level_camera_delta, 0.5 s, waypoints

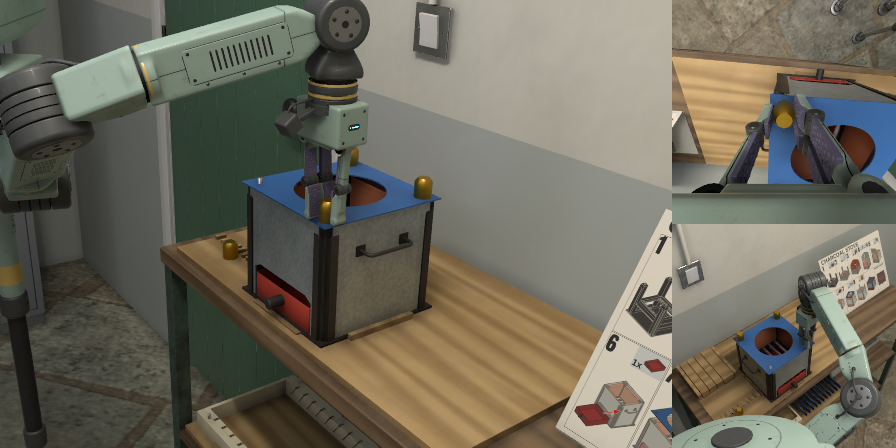R 5 384 968, 0 100 0, -66 0 75, 25. Base. Camera 600, 1 39 92, 100 -4 0

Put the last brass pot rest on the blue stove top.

R500500499500501500519 B500500500
